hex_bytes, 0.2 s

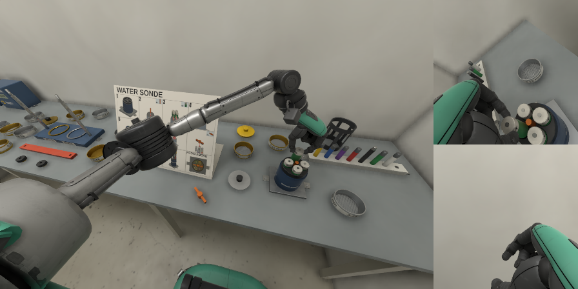R 187 -280 303, 13 82 56, 19 -57 80, 17, tips 15 24 124, 15 70 126, 6 43 74, -10 40 66, -22 39 60. L 245 338 305, 0 100 0, -97 0 23, 11, tips 15 -29 124, 15 -64 125, 7 -45 63, -10 -43 56, -22 -42 51. Base. Head 13 38. Camera 491, -2 71 70, 100 3 0

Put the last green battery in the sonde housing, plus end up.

800800800800800800D0F8008008008008008008008008008008008008008008007F07EB837800800800FFF800800800800800800800800800800800800800800800800800800800800
